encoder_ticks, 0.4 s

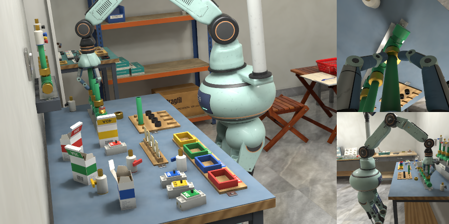R joints 14 40 87 1 49 165, 550 -140 115, 1 0 -100, -100 -1 -1, 24, tips 0 -19 145, 18 9 145, -18 10 145. Torso joints 319. Base. Camera 714 1767 574, -24 -92 -30, -96 27 -8
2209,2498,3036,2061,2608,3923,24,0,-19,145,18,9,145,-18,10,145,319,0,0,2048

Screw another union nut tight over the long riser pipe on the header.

2208,2498,3037,2060,2607,3972,10,0,-14,142,8,5,140,-9,5,140,319,0,0,2048
